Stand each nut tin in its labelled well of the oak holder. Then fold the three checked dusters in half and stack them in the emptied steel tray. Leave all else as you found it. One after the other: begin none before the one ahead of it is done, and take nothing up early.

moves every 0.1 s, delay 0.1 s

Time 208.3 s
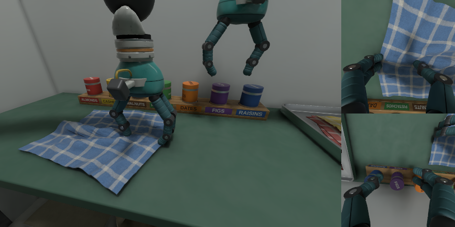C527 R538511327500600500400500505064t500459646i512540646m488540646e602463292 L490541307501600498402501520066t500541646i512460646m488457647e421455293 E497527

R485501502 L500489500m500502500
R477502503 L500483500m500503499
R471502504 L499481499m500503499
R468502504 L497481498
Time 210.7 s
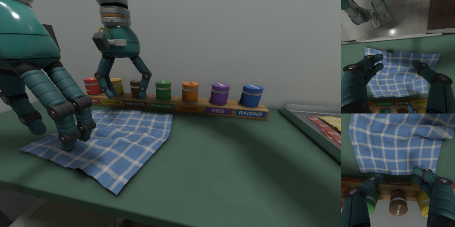C527 R471529340499600500400499506064t500459646i512540646m488540646e539472307 L459529295501600498406502534064t500541646i512460646m488460646e388447281 E497527

hold
R500503500 L500503501
R500507500500501500500 L500506503
R500511501 L499510505e503502503
R500514501500501500500 L498514506
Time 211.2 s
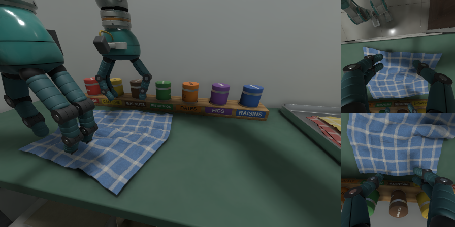C527 R471532340499600500400499507064t500459646i512540646m488540646e539473306 L458532297501600498406502534064t500541646i512460646m488460646e389448282 E497527

R500516501500501499500 L498516507
R499516501500501499500 L498516507
R499515501500501500500 L499515506
R500514500500501500500 L499513506
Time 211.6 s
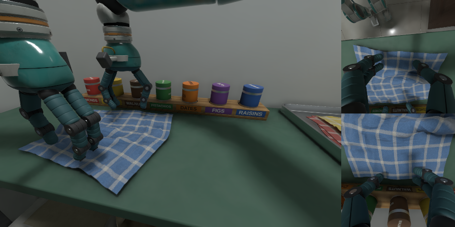C527 R475536333499600500400499509064t500459646i512540646m488540646e541474298 L461536292501600498406502534064t500541646i512460646m488460646e393449277 E497527

R500510501500501500500 L499510505500499500500
R500506501 L499506503
R500503500 L500503501
L500501500
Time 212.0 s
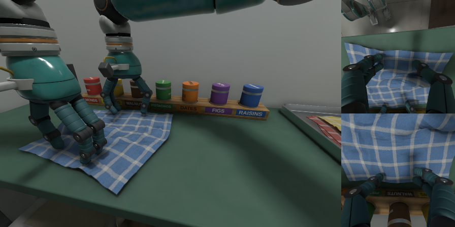C527 R475539333499600500400499510064t500459646i512540646m488540646e541476298 L461539294501600498406502533064t500541646i512460646m488460646e393451277 E497527

R500500500
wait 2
R500503500500501500500 L500503500
R499507500 L500507500500501499500
R499508500 L500508500
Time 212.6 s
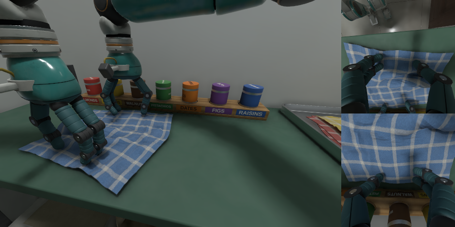C527 R475540333499600500401499511064t500459646i512540646m488540646e540476298 L461540294501600498406502534064t500541646i512460646m488460646e393452277 E497527

R500507500500500501500 L500506500
R500506500 L501505500
R500506500500500500500
R500505500 L500503500
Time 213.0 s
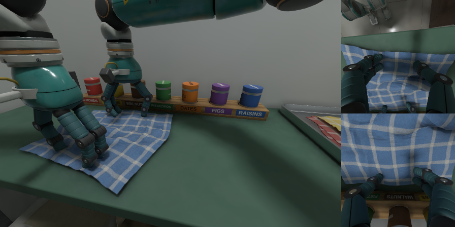C527 R474541334499600501401499511064t500459645i512540646m488539646e540477298 L461541294501600498406502534065t500542645i512460646m488460646e394453278 E497527

hold
Rm500501501
R500504500t500501500
Rm500502501
Ri500501501
hold
L499502500
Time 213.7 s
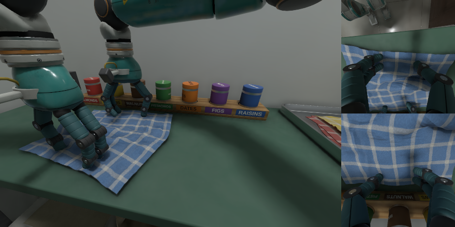C527 R474541334499600501401499511064t500459645i512539647m488539647e540477298 L461541294501600498406502534065t500541645i512460646m488460646e394453278 E497527

Lt500499501
R500504500i500502500
hold
Rt500501501m500503501 L501503498499498499500
L501503495499496499500
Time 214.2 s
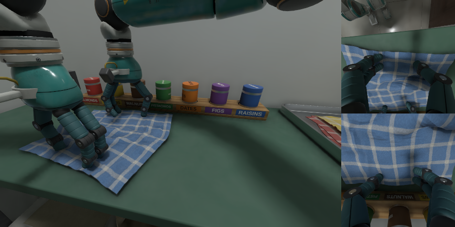C527 R474541334499600501401499511064t500459645i512540647m488539647e540477298 L461541294501600498406502534064t500541646i512460646m488460646e393453278 E497527

R500503500 L501502493499496499500
Rm500503500 L501503492499496499500
Ri500499500 L501503492499495499500
L502503492499495499500t500498500
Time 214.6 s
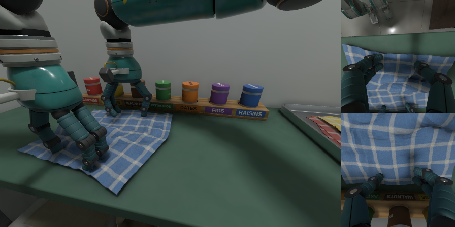C527 R474541333499600501401499511064t500459646i512541647m488540647e540477298 L461541292501600499404502529066t500542646i512460646m488460646e393453278 E497527

Rm500503500 L502503492499495499500
L501503492499495499500t500497500
Rt500501500 L501502492499495499500
L501503492498495499500
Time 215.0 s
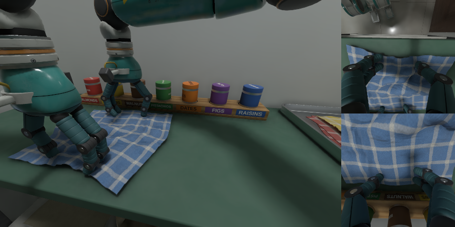C527 R474541333499600501401499511064t500459646i512541647m488540647e540477298 L462541289501600499403502522066t500542646i512460646m488460646e393453278 E497527

Rt500500499 L501503495t500496499
hold
hold
L500502498
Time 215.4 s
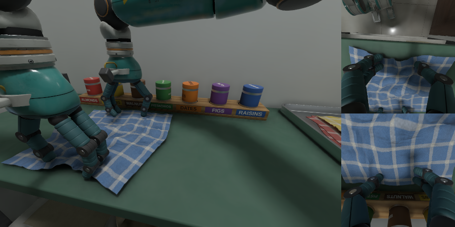C527 R474541333499600501401499511064t500459645i512540647m488540647e540477298 L463541288501600498402502520065t500542645i512460646m488460646e394453278 E497527

Ri500499500 L500502498
hold
Rm500504500
Lt500497501
Rt500501501 L500500499
R500503500 L500498499
L500496499500500500500t500497500
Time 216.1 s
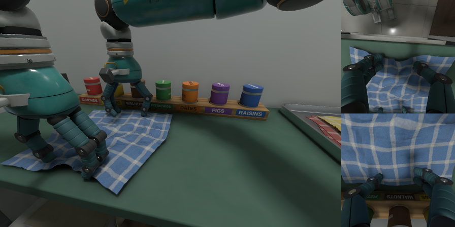C527 R474541333499600501401499511065t500459645i512540647m488541646e540477298 L463541288502600498402502519063t500539646i512460646m488460646e393453278 E497527

L500493501t500501500
Rm500502500 L500492503500501500500
Rm500501500 L500494505t500502500
L500496507t500502500
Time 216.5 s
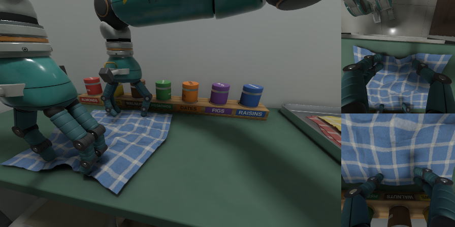C527 R474541333499600501401499511065t500459646i512540647m488541646e540477298 L463538289502600498402502520063t500540646i512460646m488460646e393452277 E497527

Ri500498500 L499498509
Rt500501500 L499501508
Rm500500501 L500504504
L501505502
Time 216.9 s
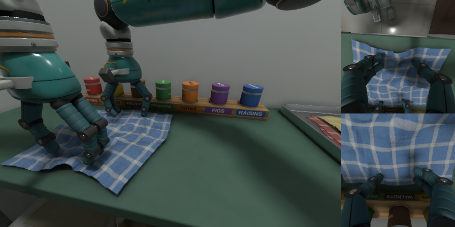C527 R474541333499600500401499511065t500459646i512540647m488541646e540477298 L462538291502600498402502520064t500541646i512460646m488460646e393452278 E497527

L500504501
hold
Ri500500499
Ri500501500
Rm500499500
